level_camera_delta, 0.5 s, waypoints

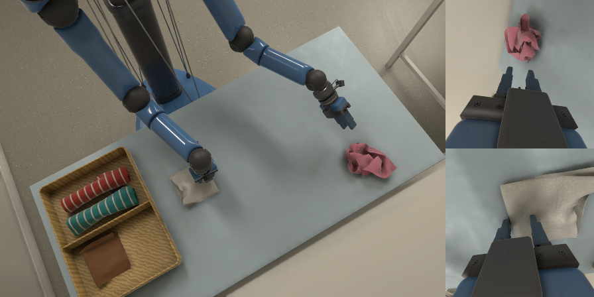R -124 1300 314, -1 100 -1, -88 -2 -48, 44. L 421 1213 486, 62 57 -53, -43 82 38, 31. Base. Camera 1318, -4 95 31, 100 4 0

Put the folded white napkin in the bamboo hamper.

R500506500500500500500 L500500500 B500500500
